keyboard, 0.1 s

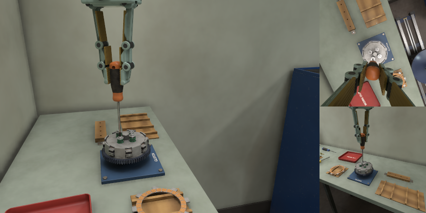R -109 127 631, 0 100 0, 96 0 -28, 31. Base. Camera 395, 0 32 95, 100 0 0

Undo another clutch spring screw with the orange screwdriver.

> q9 x9
